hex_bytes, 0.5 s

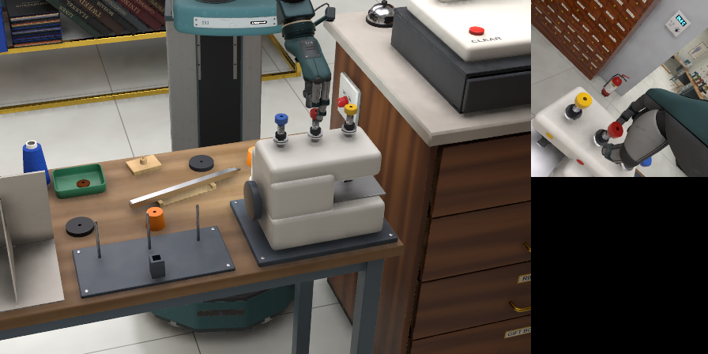R 111 821 1465, 0 100 0, 33 0 -95, 21, tips 16 24 124, 15 77 126, 7 44 74. Camera 1090, 1 56 83, 100 -2 0

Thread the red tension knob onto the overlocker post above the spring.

78E96C80380B80E82FD2E800800800804801801800800800
